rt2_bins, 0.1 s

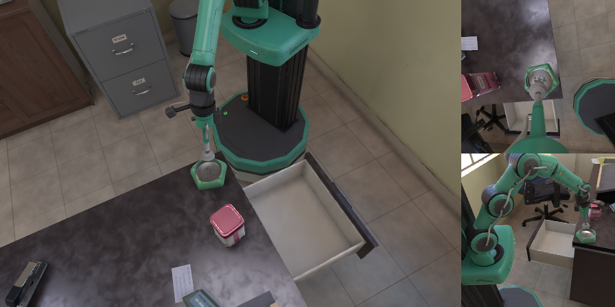R 545 279 850, 22 14 -97, -41 -88 -22, 40. Camera 804 737 1670, -32 -43 -84, -71 70 -8

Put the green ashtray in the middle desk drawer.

0 130 128 119 126 130 128 0
